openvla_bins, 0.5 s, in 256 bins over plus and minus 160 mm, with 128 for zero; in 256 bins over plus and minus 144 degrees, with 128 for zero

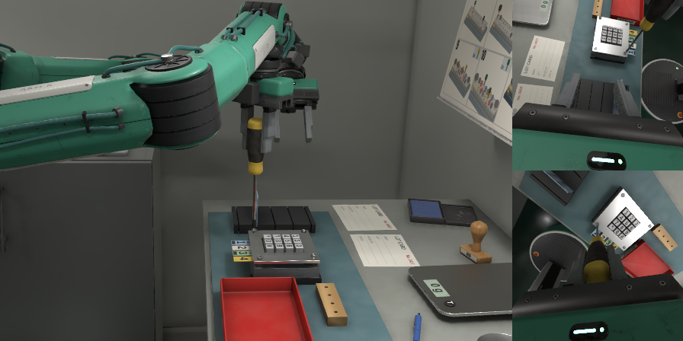R 1 -47 1232, -5 96 29, 84 19 -51, 29. L 73 -70 1389, 4 90 -44, -100 0 -8, 52. Base. Camera 559, 3 -95 -31

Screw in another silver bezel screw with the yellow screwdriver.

128 128 128 130 74 111 45 128 128 128 128 128 128 121 128 128 128
